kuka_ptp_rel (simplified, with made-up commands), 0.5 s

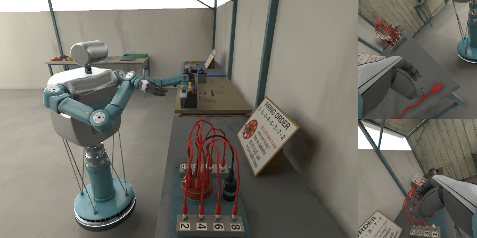R joints 79 -1 -56 102 -22 -111 129, 608 -21 394, 91 29 -28, 34 -93 12, 29, tips 15 25 124, 21 69 125, 4 68 125. L joints 36 64 -2 58 94 -100 -86, 424 562 86, -1 -1 -100, -43 90 0, 33, tips 15 -23 124, 21 -70 126, 4 -71 125. Torso joints 266. Base. Camera 1134 -890 699, -42 81 -41, 89 45 -2

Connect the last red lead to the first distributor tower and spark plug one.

R: GRIP(29.1)
L: PTP_REL {A1 -0.75, A2 -0.46, A3 -0.02, A4 -0.34, A5 -0.31, A6 0.74, A7 -1.59}
L: GRIP(32.4)
